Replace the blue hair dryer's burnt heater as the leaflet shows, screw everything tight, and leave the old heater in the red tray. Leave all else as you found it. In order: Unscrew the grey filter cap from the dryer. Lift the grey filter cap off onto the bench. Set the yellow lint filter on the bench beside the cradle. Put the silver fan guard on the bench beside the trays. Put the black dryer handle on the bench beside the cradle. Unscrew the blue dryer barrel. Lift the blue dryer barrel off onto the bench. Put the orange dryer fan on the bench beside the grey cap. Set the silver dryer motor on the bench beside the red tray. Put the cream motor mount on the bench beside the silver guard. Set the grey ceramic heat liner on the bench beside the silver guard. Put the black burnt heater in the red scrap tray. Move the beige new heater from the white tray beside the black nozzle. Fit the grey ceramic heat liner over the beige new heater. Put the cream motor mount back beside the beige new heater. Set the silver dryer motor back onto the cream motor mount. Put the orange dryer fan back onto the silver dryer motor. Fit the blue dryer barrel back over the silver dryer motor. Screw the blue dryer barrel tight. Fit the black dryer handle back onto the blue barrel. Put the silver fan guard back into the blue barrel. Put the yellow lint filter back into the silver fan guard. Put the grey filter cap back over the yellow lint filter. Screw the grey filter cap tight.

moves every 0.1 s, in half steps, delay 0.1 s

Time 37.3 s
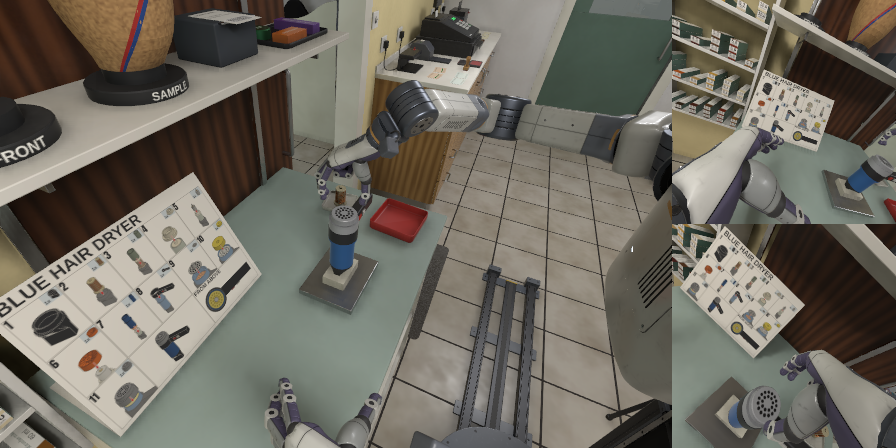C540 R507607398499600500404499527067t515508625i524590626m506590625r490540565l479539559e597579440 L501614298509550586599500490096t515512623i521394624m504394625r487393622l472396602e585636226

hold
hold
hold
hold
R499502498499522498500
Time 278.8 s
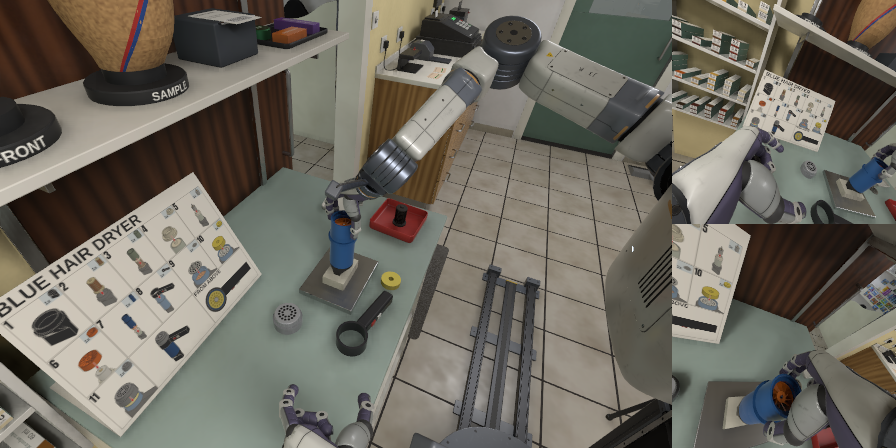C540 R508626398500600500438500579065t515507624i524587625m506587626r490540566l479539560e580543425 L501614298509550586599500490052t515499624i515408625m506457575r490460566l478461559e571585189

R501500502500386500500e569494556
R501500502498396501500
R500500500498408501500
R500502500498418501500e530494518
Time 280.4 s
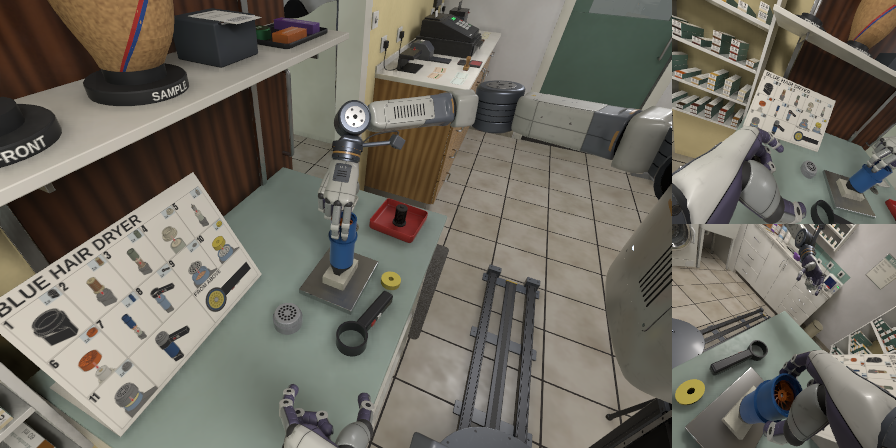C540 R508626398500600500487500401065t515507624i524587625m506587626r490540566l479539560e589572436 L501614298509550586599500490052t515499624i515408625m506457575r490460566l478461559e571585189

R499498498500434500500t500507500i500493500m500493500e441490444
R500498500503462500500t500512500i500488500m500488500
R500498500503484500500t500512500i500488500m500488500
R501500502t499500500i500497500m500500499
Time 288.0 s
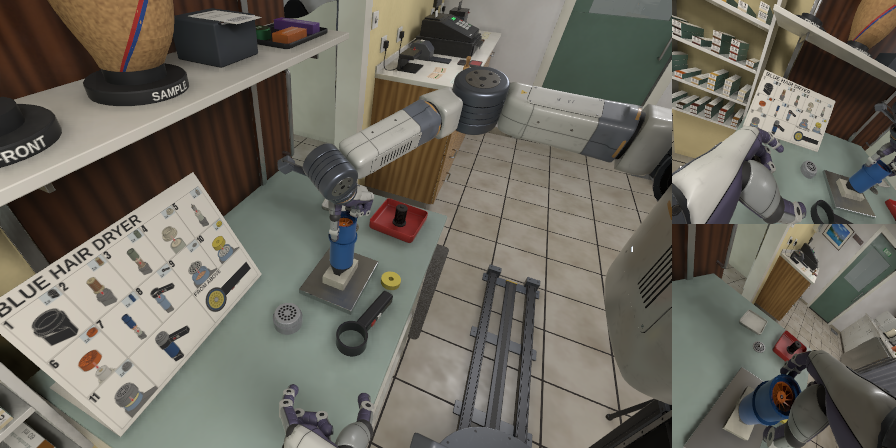C540 R508626398500600500545500589075t514502624i524591625m506592625r490542560l478540555e568560412 L501614298509550586599500490052t515499624i515408625m506457575r490460566l478461559e571585189

Rt500503500r500500503l501499503
Rr500500502
Rr500500502l500500501
Rl500500501
Rl500500501
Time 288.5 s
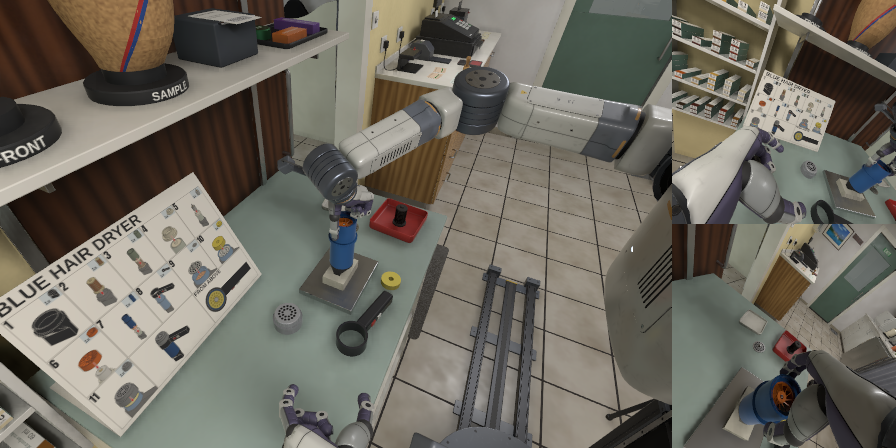C540 R508626398500600500545500589067t515506624i524588625m506588625r490541565l479538558e568560412 L501614298509550586599500490052t515499624i515408625m506457575r490460566l478461559e571585189

R500498500
hold
R500484500
R500466500t500498500i500502500m500501500e503470500
R499448496500494500500t500492500i500508500m500507500e503448498
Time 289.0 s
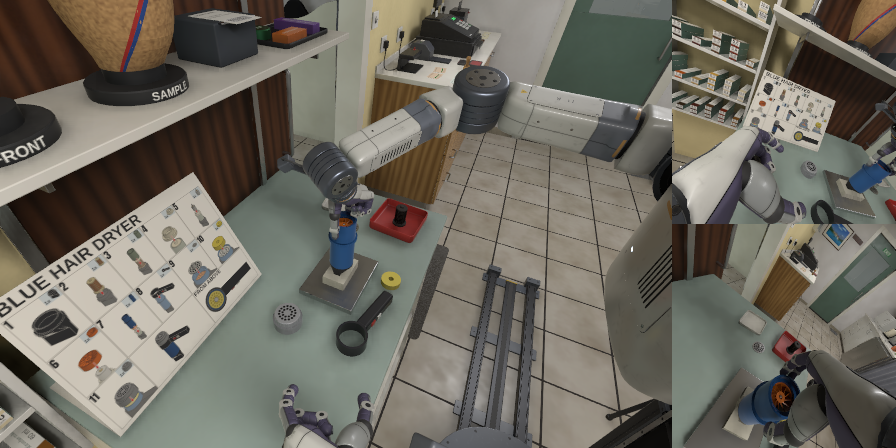C540 R508624398500600500545500589067t515506624i524588625m506588625r490541566l479539559e568560412 L501614298509550586599500490052t515499624i515408625m506457575r490460566l478461559e571585189

R500442490500486500500e504436495
R503448473500466500500e508444501
R504460458500446500500e513454508
R507480448500430500500e514468512
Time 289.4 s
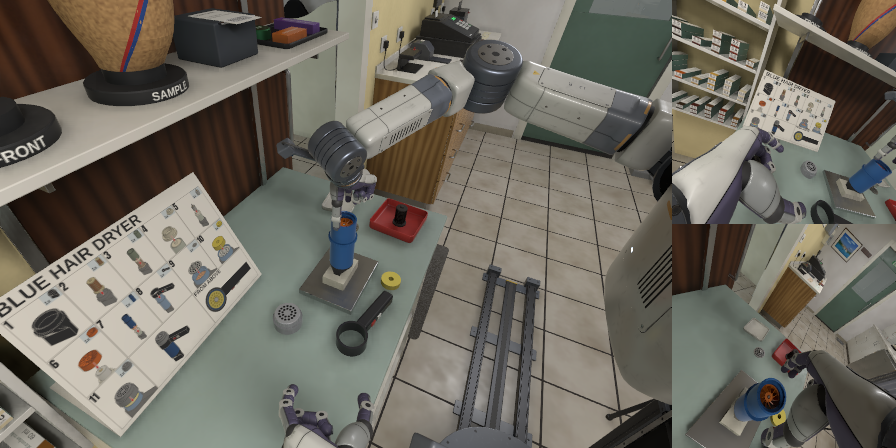C540 R508614395500600500531500595082t515498624i524595625m506595625r490541566l479539559e569549412 L501614298509550586599500490052t515499624i515408625m506457575r490460566l478461559e571585189

R506490447500426500500e515474514
R505500445500422500500e515478514
R504506443499422498500e514488517
R505512445500424500500e514500520
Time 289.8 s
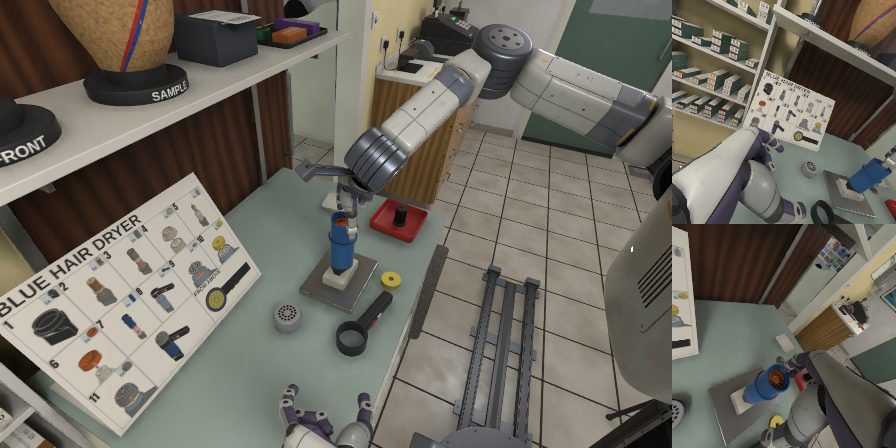C540 R509613384500600500482500598082t515498624i524595625m506595625r490541566l479539559e572544414 L501614298509550586599500490052t515499624i515408625m506457575r490460566l478461559e571585189

R507516444500426500500
R507522444500426500500
R505526445499428498500
R505534445499428498500
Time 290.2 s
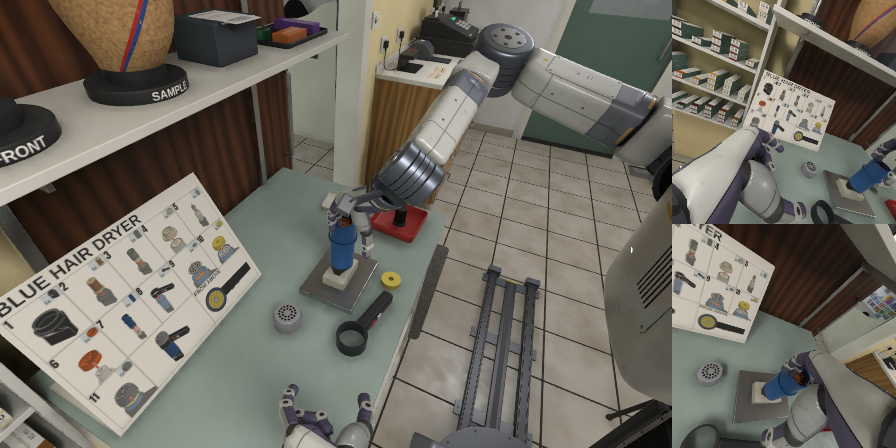C540 R511616374500600501437500577082t515498624i524595625m506595625r490541566l479539559e574544418 L501614298509550586599500490052t515499624i515408625m506457575r490460566l478461559e571585189

R505540448498428501500e508514514
R506550449498430501500
R504558450498432501500
R507568454500438500500
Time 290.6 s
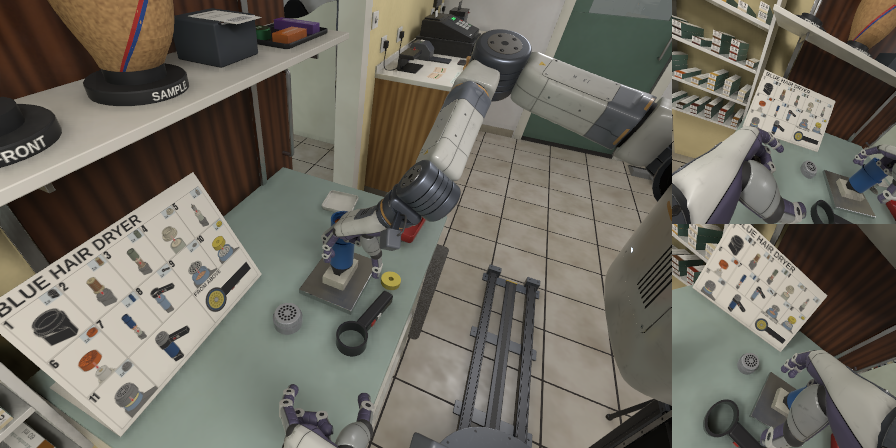C540 R512624363500600500408500540082t515498624i524595625m506595625r490541566l479539559e575547421 L501614298509550586599500490052t515499624i515408625m506457575r490460566l478461559e571585189

R504576458500442500500
R503590463498450501500e493552500
R502598472497460500500e490558493
R502600479497472500500e489560491
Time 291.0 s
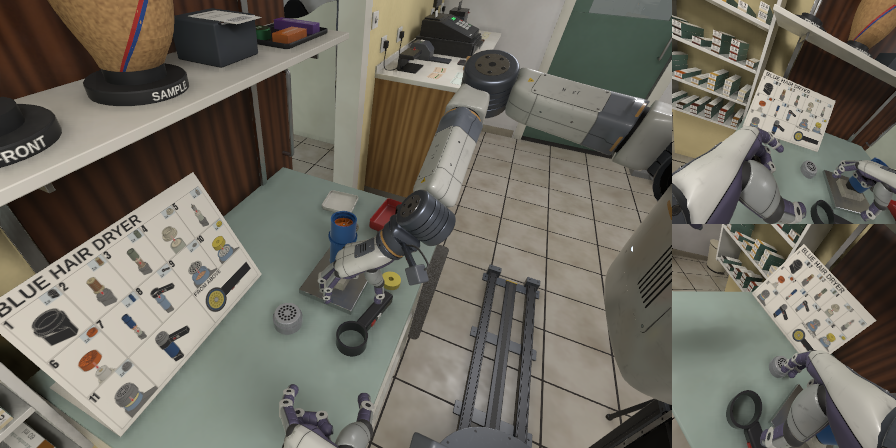C540 R512639355500600500400500504082t515498624i524595625m506595625r490541566l479539559e575556422 L501614298509550586599500490052t515499624i515408625m506457575r490460566l478461559e571585189

R501592487500484500500e491564487
R501568494e495546493
R502548499500498500500
R501528502
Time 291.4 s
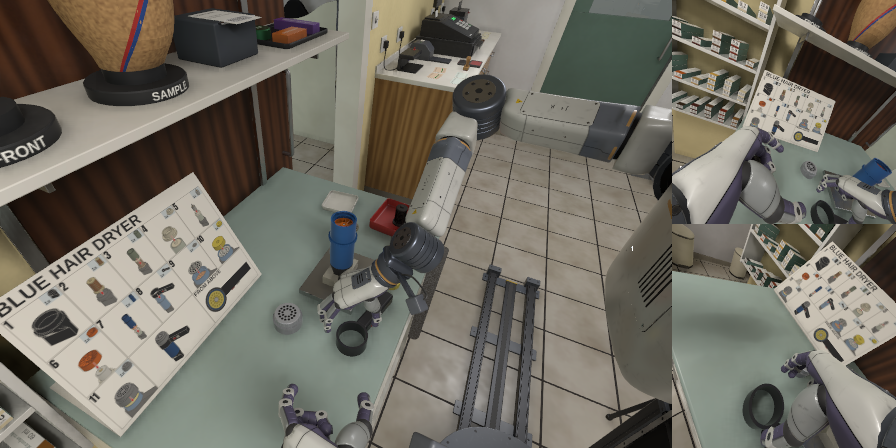C540 R513656353500600500400500493082t515498624i524595625m506595625r490541566l479539559e573566420 L501615298509550586599500490052t515499624i515408625m506457575r490460566l478461559e571585189

hold
hold
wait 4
R503510500501496502500
R507524500500492503500
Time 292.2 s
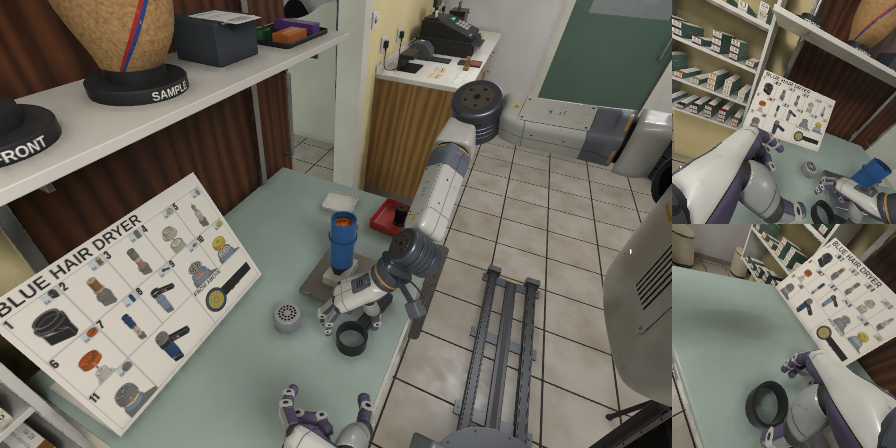C540 R513658353501600500400501493082t515498624i524595625m506595625r490541566l479539559e573569419 L501614298509550586599500490052t515499624i515408625m506457575r490460566l478461559e571586188

R507538500498492501500
R503542500
R498538501
R500528500e499518491
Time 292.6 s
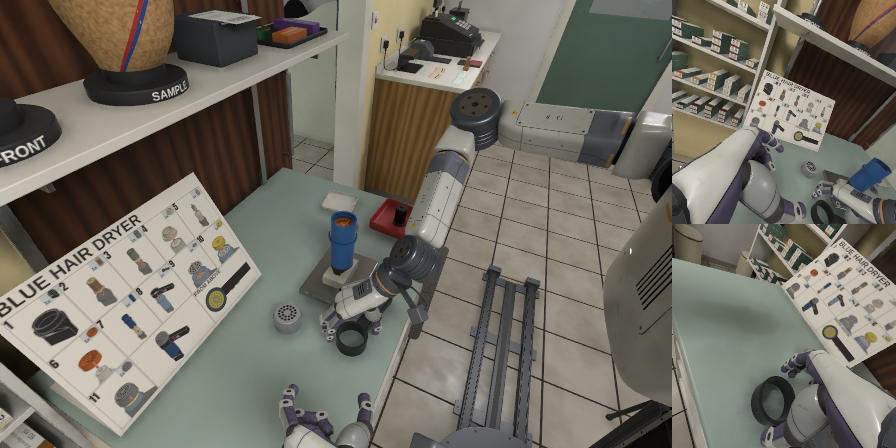C540 R514663353500600500401500489082t515498624i524595625m506595625r490541566l479539559e573574420 L501614298509550586599500490052t515499624i515408625m506457575r490460566l478461559e571586188

R500514500e497506492
hold
hold
Rt500507500i500493500m500494500
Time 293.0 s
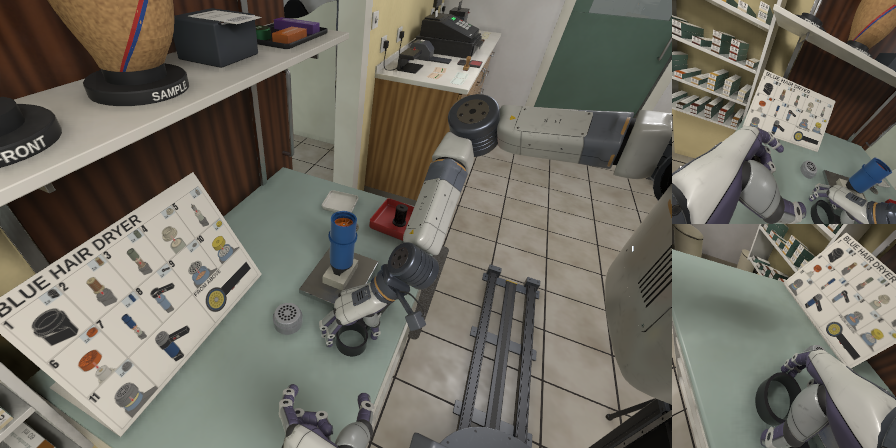C540 R514667353500600500401500489082t515498624i524595625m506595625r490541566l479539559e573576419 L501615298509550586599500490052t515499624i515408625m506457575r490460566l478461559e571585189

Rt500513500i500487500m500488500
Rt500513500i500487500m500488500
Rt500512500i500488500m500488500
Ri499496500m500497499
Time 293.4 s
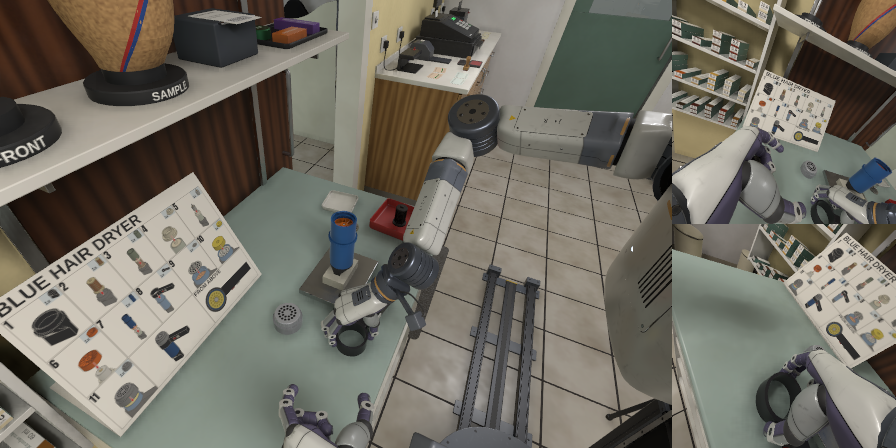C540 R514667353500600500401500489064t515507624i524585625m506586625r490541566l479539559e573576419 L501614298509550586599500490052t515499624i515408625m506457575r490460566l478461559e571585189

Rt502530496i498487499m500489497r500500498l500501498
Rt504548488i498478497m499480495r500500497l501500497
Rt505553483i498474495m499476493l501501497
Rt505553482i498471494m499473492r500500497l501501497
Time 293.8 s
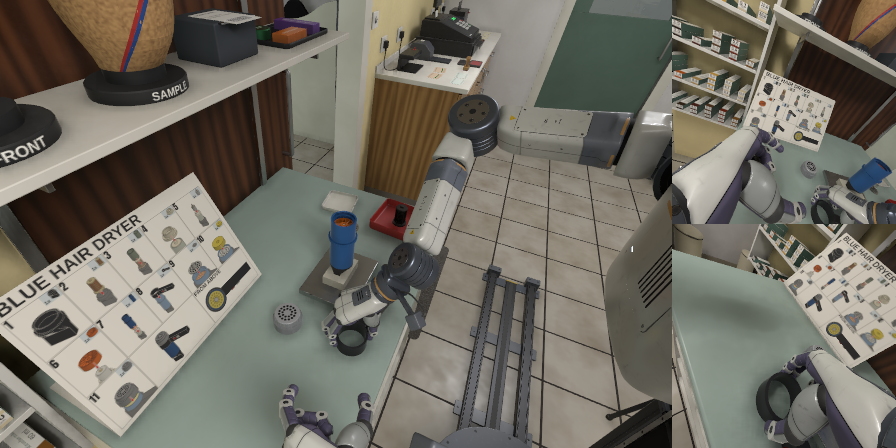C540 R514667353500600500401500489060t515509624i524584625m506585625r490541564l479539557e573576419 L501614298509550586599500490052t515499624i515408625m506457575r490460566l478461559e571585189

Rr500500497
Rl500500498
Rr500500497l500500498
hold
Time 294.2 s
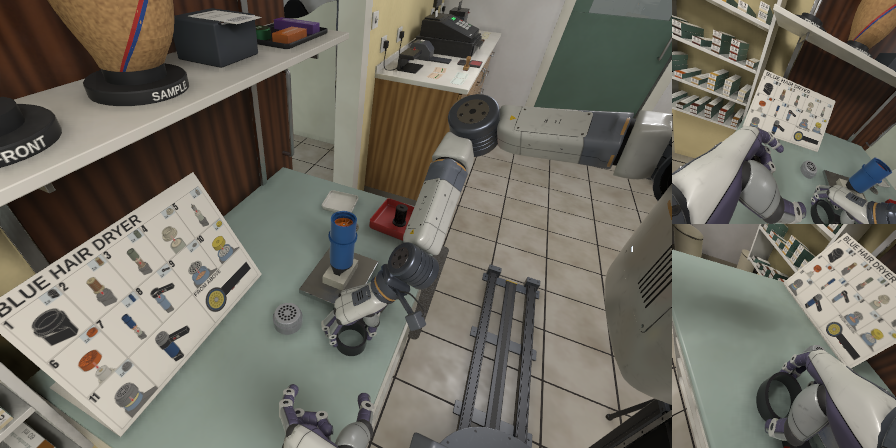C540 R514667353500600500401500489059t515510625i524584625m505585625r490541561l479540554e573576419 L501614298509550586599500490052t515499624i515408625m506457575r490460566l478461559e571585189

Rm500473493r500501497l500501498
R500490500
R500472500t505551483r500501498
R498446501
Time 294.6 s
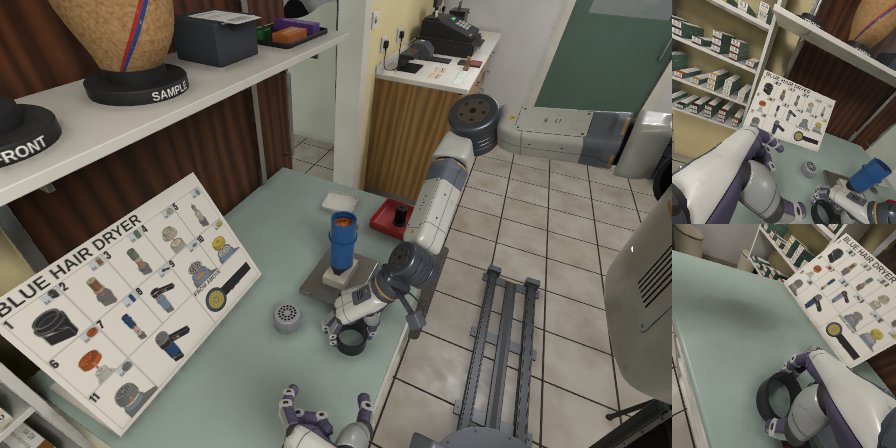C540 R514666353500600499401500489059t514510625i525584625m506585625r490541558l479541552e573575419 L501614298509550586599500490052t515499624i515408625m506457575r490460566l478461559e571585189

R500418503t505550484i497472495m500474493r499501499l500501499e503434515
R499398508502498499500e505418518
R499386516t505548485i497474495m500475493r499501499e515408521
R499386523502496499500m499476494e522408521
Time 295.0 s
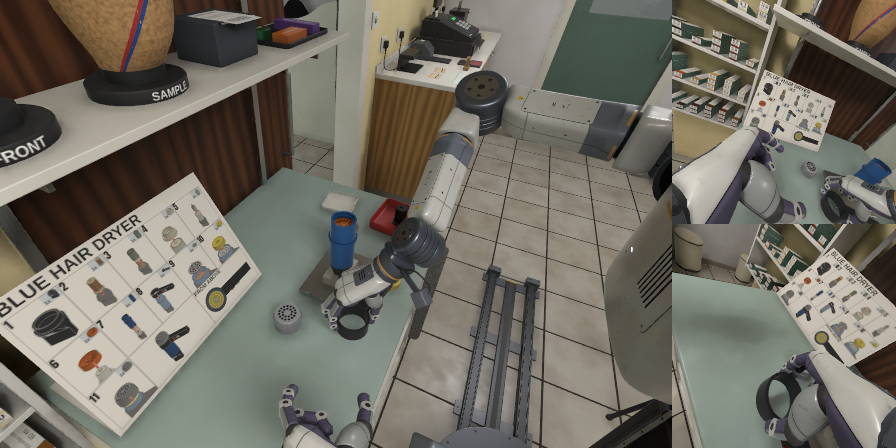C540 R513650354500600500401500488059t515510625i525584625m507584625r490542557l478542551e574565421 L501614298509550586599500490052t515499624i515408625m506457575r490460566l478461559e571585189

R498390531500494500500t505547486e532408524
R495392538500492500500
R495396548500492500500
R494402558500490500500
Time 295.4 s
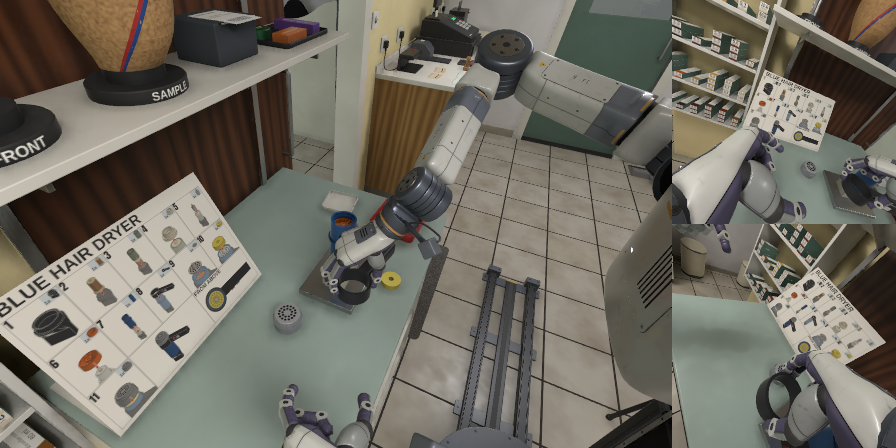C540 R513629361499600500401499485059t515510625i524584625m506584625r490543556l478542551e580548426 L501614298509550586599500490052t515499624i515408625m506457575r490460566l478461559e571585188

R494410571500488500500
R490422583500486500500e562452532
R489436591500484497500
R487454600502482499500
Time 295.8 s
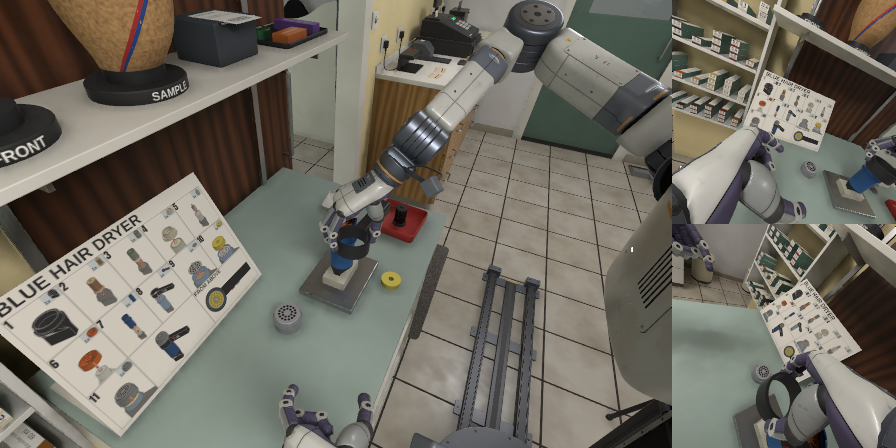C540 R511613374499600500403499476059t515510625i524584625m506584625r490543556l478542551e591537433 L501614298509550586599500490052t515499624i515408625m506457575r490460566l478461559e571585188

R488474604500482500500
R489500599500484500500
R492524579500486500500
R494538551502490499500
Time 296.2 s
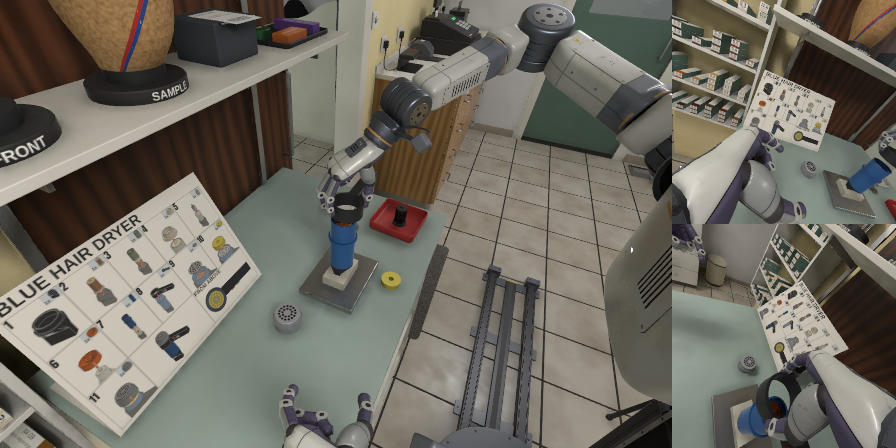C540 R509609393499600499406499466059t515510625i524584625m506584625r490543556l478542551e601539440 L501614298509550586599500490052t515499624i515408625m506457575r490460566l478461559e571585188

R496536522e499520506
R499524506e494506499
R502512499e496498498
hold
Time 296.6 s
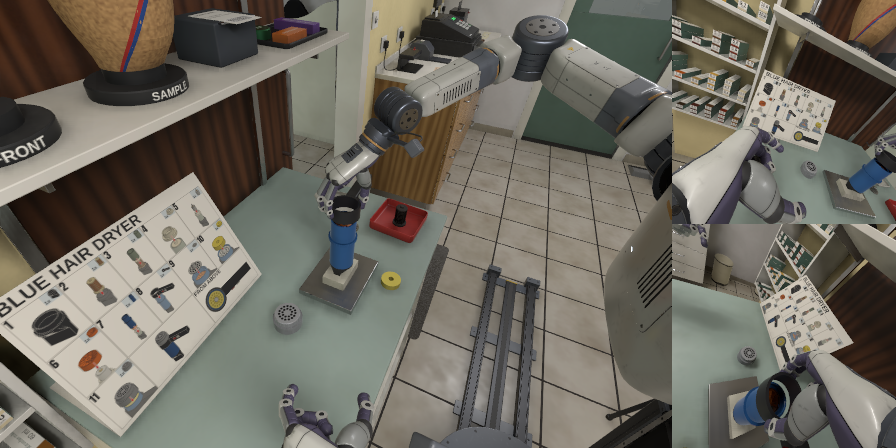C540 R508615398500600500407500463059t515510625i524584625m506584625r490543556l478542551e602544442 L501614298509550586599500490052t515499624i515408625m506457575r490460566l478461559e571585189

hold
hold
hold
hold
hold
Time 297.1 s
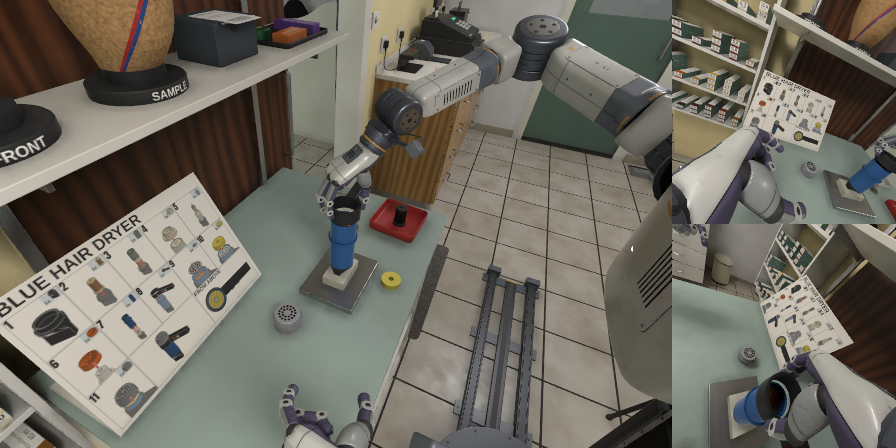C540 R509615398500600500407500463059t515510625i524584625m506584625r490543556l478542551e602544442 L501614298509550586599500490052t515499624i515408625m506457575r490460566l478461559e571585189

R499500498503500500500
R497502500507500500500
R497504500
R499508498
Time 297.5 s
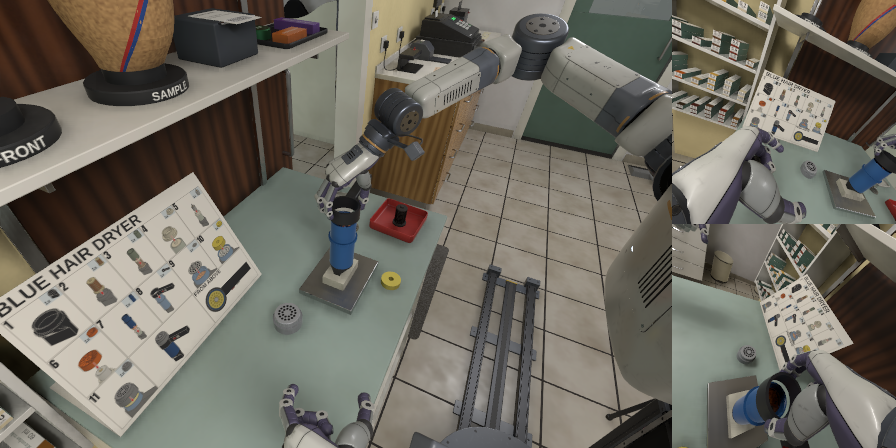C540 R508615398500600502407501463059t515510625i524584625m506584625r490543556l478542551e601543442 L501614298509550586599500490052t515499624i515408625m506457575r490460566l478461559e571585189

R500510500502500499500
R500512500
R500512500
R500512500
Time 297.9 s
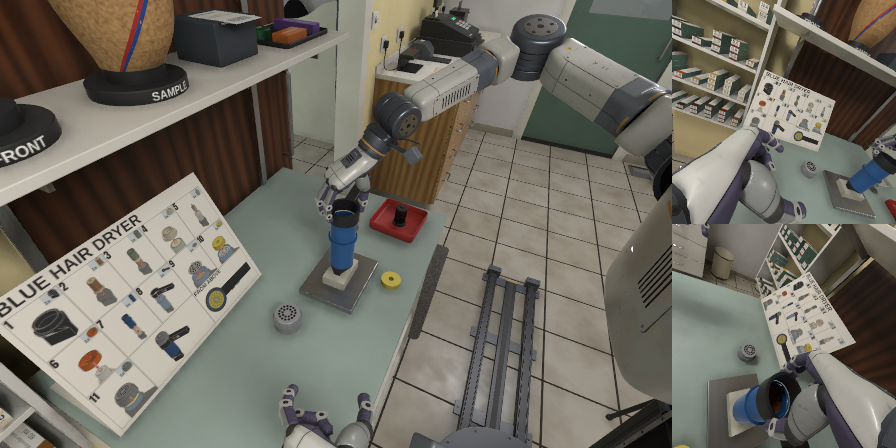C540 R508617398500600503407501463059t515510625i524584625m506584625r490543556l478542551e600543441 L501614298509550586599500490052t515499624i515408625m506457575r490460566l478461559e571585189

R500512500
R500512500
R500512500
R500512500
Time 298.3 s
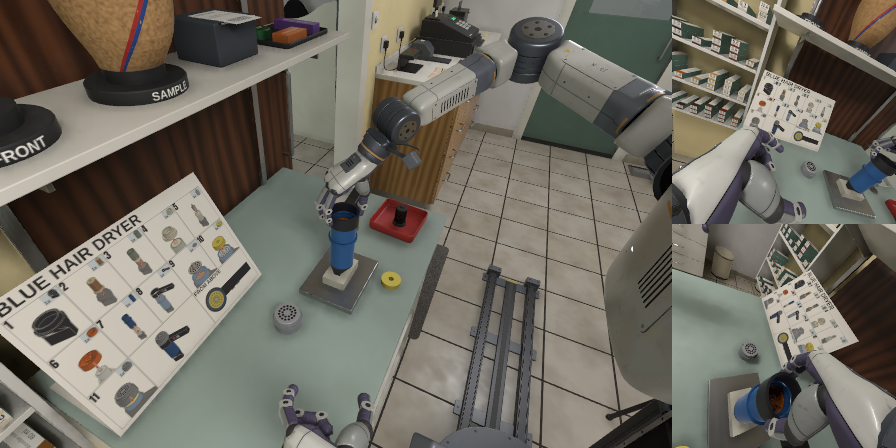C540 R508620398500600503407501463059t515510625i524584625m506584625r490543556l478542551e600545441 L501614298509550586599500490052t515499624i515408625m506457575r490460566l478461559e571585189

R500512500
R502512499
R502510499
R500512500
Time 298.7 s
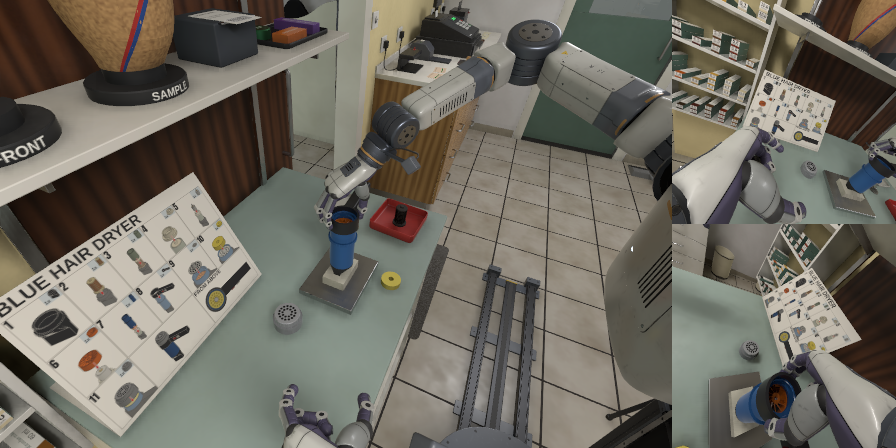C540 R508622398500600503407501463059t515510625i524584625m506584625r490543556l478542551e599546441 L501614298509550586599500490052t515499624i515408625m506457575r490460566l478461559e571585189

R500512500
R500512500
R500512500
R500512500
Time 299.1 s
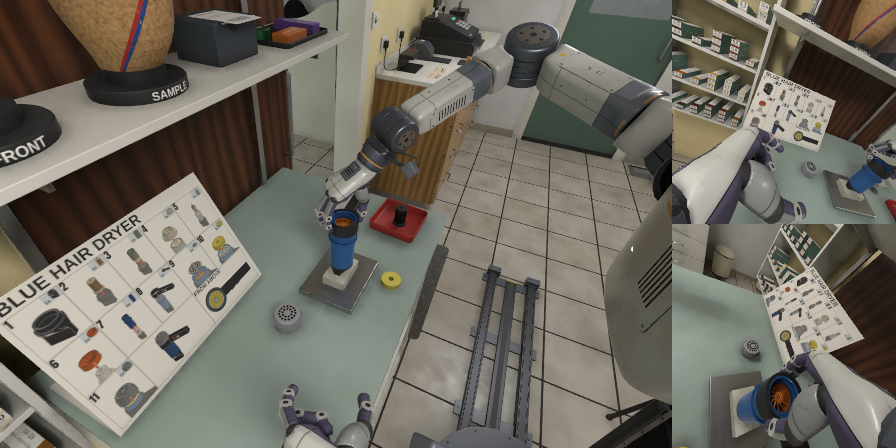C540 R508624398500600503407501463059t515510625i524584625m506584625r490543556l478542551e599547441 L501614298509550586599500490052t515499624i515408625m506457575r490460566l478461559e571585189

R500512500
R500512500e495498496
R500512500
R500510500
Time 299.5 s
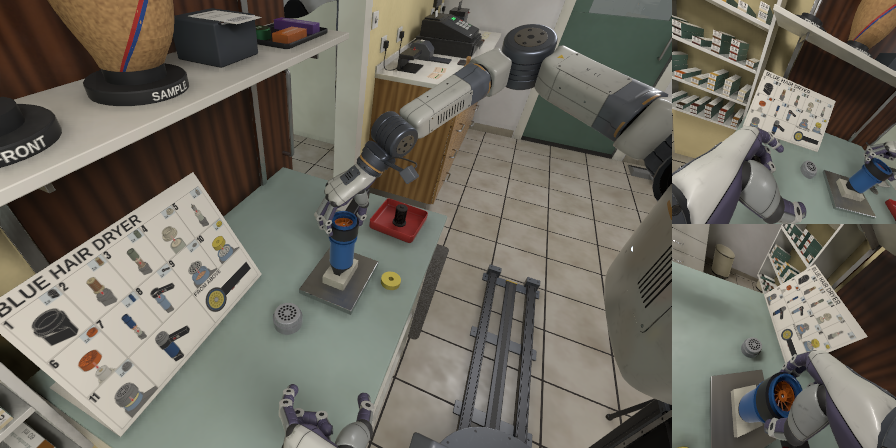C540 R508627398500600503407501463059t515510625i524584625m506584625r490543556l478542551e598548441 L501614298509550586599500490052t515499624i515408625m506457575r490460566l478461559e571585189

R500510500
R500512500
R500510500
hold
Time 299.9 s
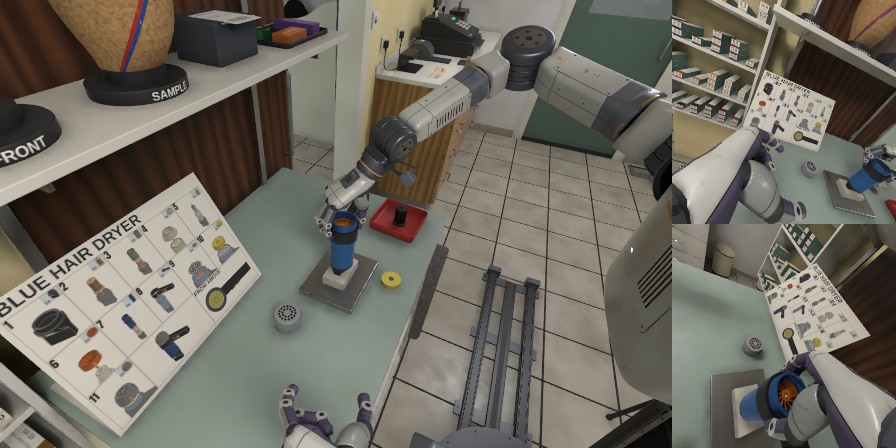C540 R508629398500600503407501463059t515510625i524584625m506584625r490543556l478542551e598548441 L501614298509550586599500490052t515499624i515408625m506457575r490460566l478461559e571585188

hold
Rt502537491i498480497m500482496
Rt501513499i499493500m500494499
Rt500499500i500501500m500501500
Rt500497500i500503500m500503500
Rt500496500i500505500m500505500
Rt501486499i500514500m500515500r500499502l500498504
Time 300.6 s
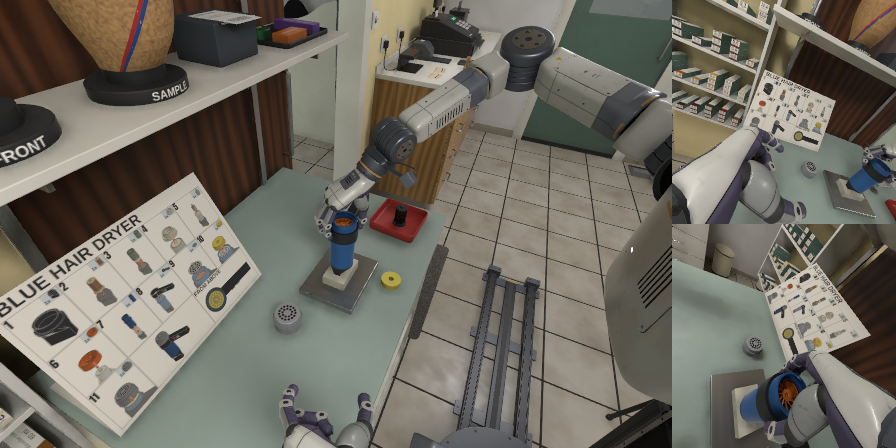C540 R508629398500600503407501463064t515506624i524585625m506586625r490543556l478542551e598549441 L501614298509550586599500490052t515499624i515408625m506457575r490460566l478461559e571585188

Rt501490499i499512500m500512500r500498507l500499503
Rt500495500i499504500m500504500r500499505l501498506
Rt500502500i499497500m500496500r500499503l501500503
R500498500i500496500r500500502l500500503
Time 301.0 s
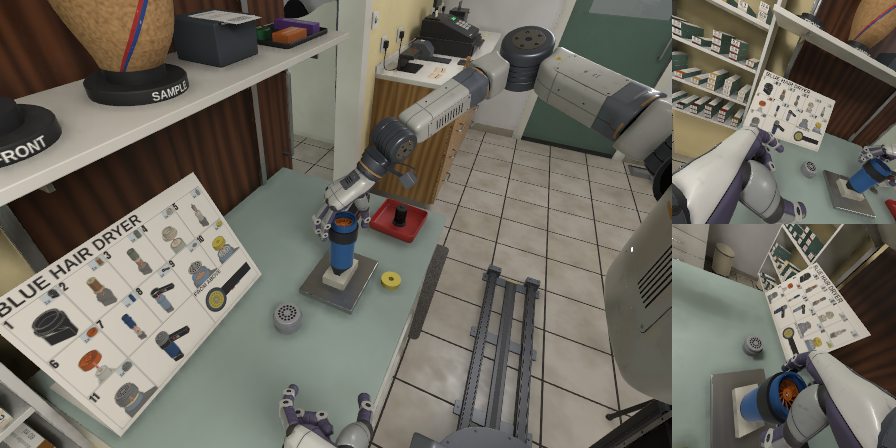C540 R508629398500600503407501463087t515496624i524598625m506598625r490541561l478540555e598549441 L501614298509550586599500490052t515499624i515408625m506457575r490460566l478461559e571585188

Rt500503500r500500502l500500502
hold
R500496500r500500502
R500480500r500500502l501500501
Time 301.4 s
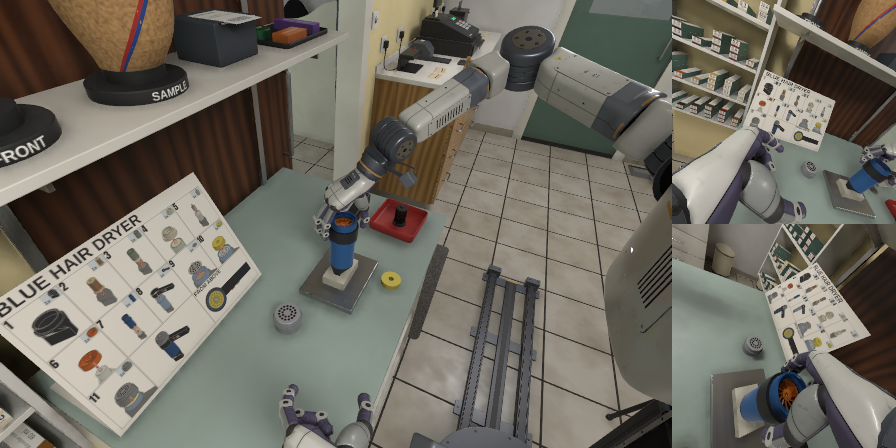C540 R508629398500600503407502463079t515499624i524594625m506594625r490541563l478540558e598549441 L501614298509550586599500490052t515499624i515408625m506457575r490460566l478461559e571585188

R500460500
R500442500
R500436500r500499501l500499501
R500446500e509474499
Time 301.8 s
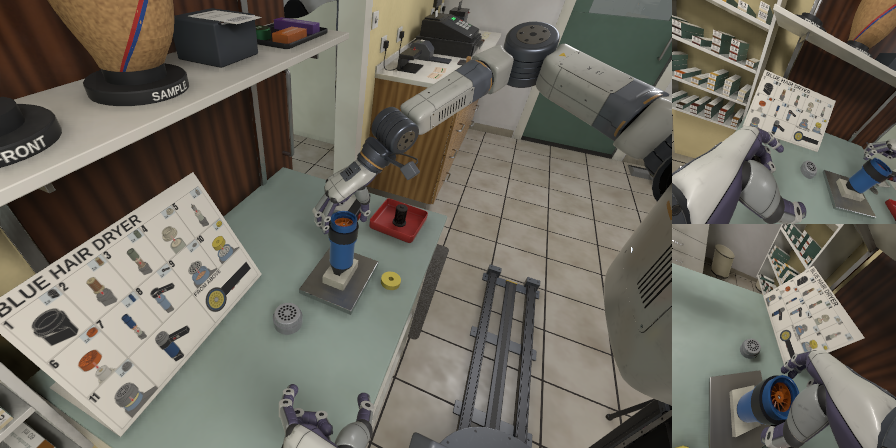C540 R508623398500600503407501463079t515500624i524594625m506594625r490541565l479540559e599546441 L501614298509550586599500490052t515499624i515408625m506457575r490460566l478461559e571585188

R500460500
R500480500
hold
R500500500
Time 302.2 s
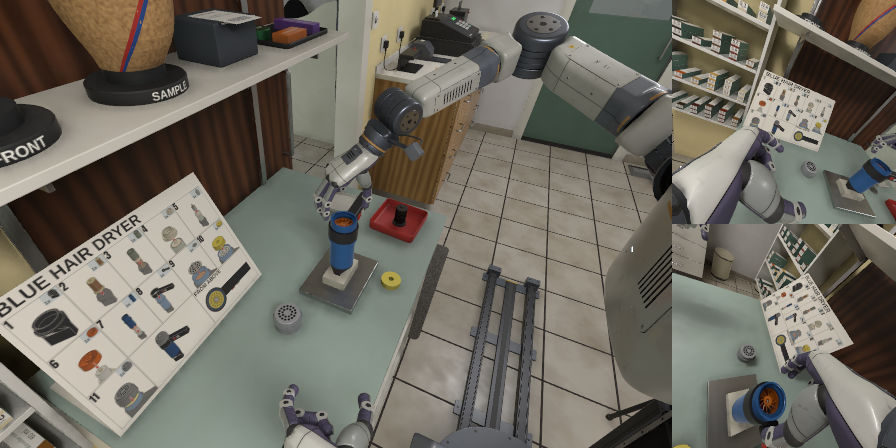C540 R508614398500600503407501463079t515500624i524594625m506594625r490540566l478539560e601542441 L501614298509550586599500490052t515499624i515408625m506457575r490460566l478461559e571585188

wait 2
Ri500501500m500499500
Rt500497500i498504500m499486497
Rt500493500i495508500m499467484
Rt500490499i493510498m499455462
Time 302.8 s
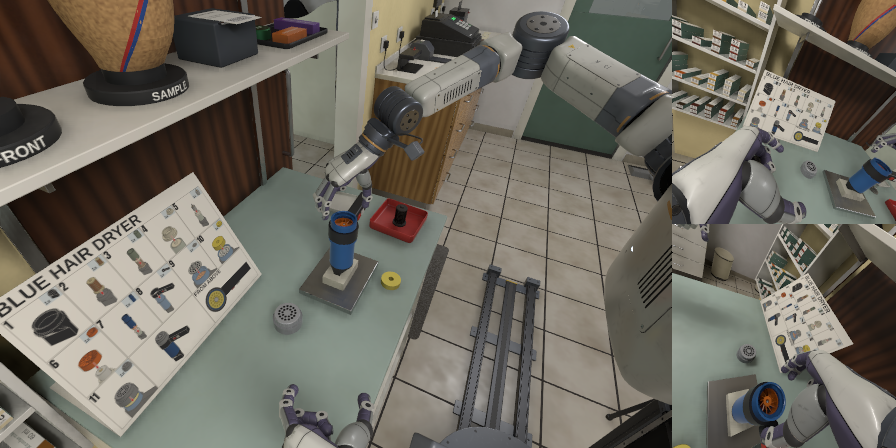C540 R508614398500600503407501463078t515498624i523596626m506586624r490540566l478539560e601542441 L501614298509550586599500490052t515499624i515408625m506457575r490460566l478461559e571585188

Rt500491499i494507498m501467457
Rm501483470
Rm501496488
Rm500498493
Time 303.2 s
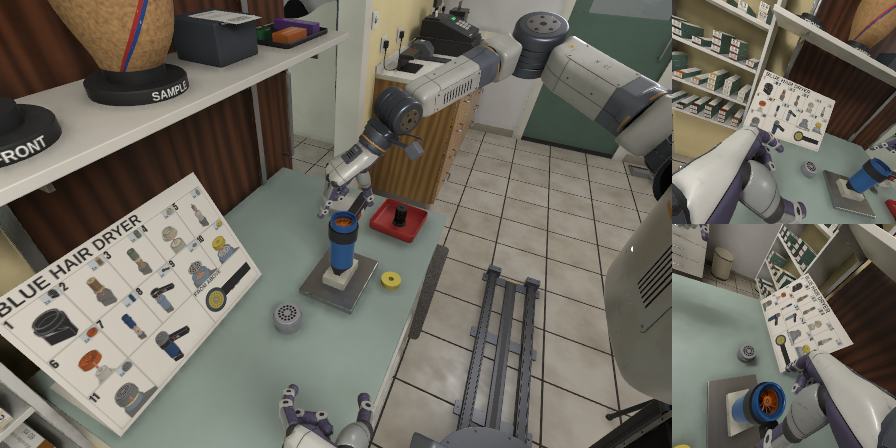C540 R508614398500600503407501463071t515488623i516602625m506544580r490540566l478539560e601542441 L501614298509550586599500490052t515499624i515408625m506457575r490460566l478461559e571585188

hold
R500492507t500511501i499488500
R503478518t500512501
R507474544498504501500t500515501i500489500
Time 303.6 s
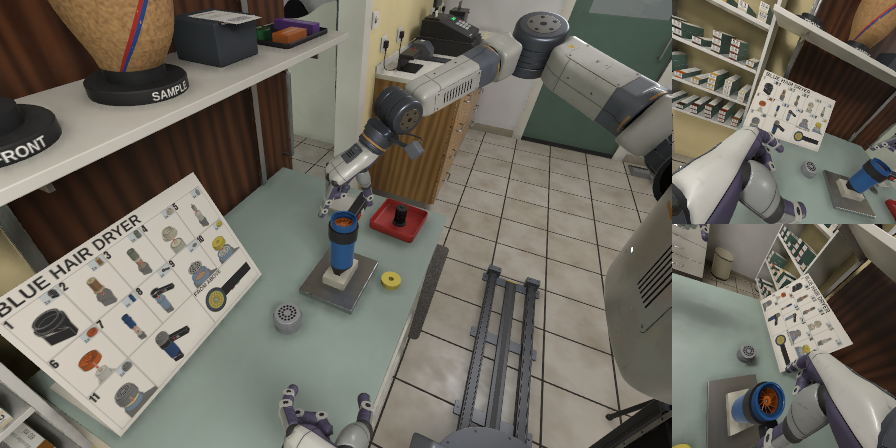C540 R508614399500600504407502463061t515493624i515596626m506543574r490540566l478539560e601542441 L501614298509550586599500490052t515499624i515408625m506457575r490460566l478461559e571585188

R511480575498506501500t500512500i500489500
R516500602497508500500t500513500i500487500e548518527
R519518614497508500500t500513500i500488500e548528527
R518538612497508500500t500512500i500488500e541534523
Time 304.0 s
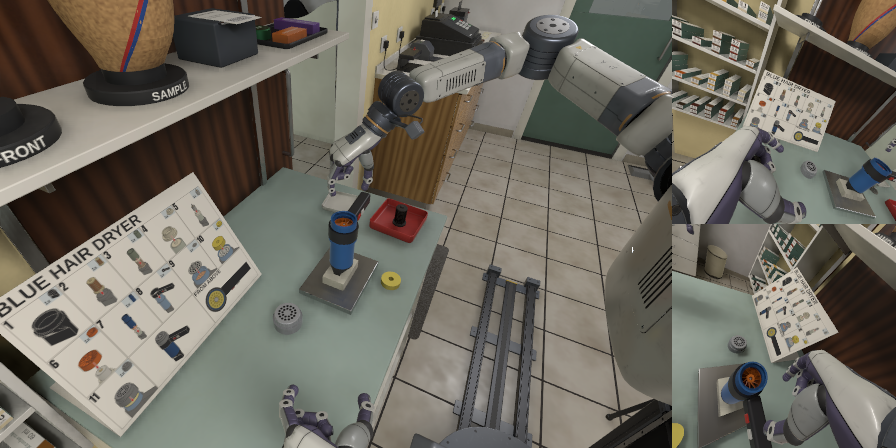C540 R510611413500600502406501467037t515509624i515580625m506543574r490540566l478539560e608544445 L501614298509550586599500490052t515499624i515408625m506457575r490460566l478461559e571585188

R517552608498508501500t500510500i500488500e534542520
R514566600498508501500t500509500i500489500
R515576590500508500500t500509500i500494500
R513588581500506500500t500503499i500494499
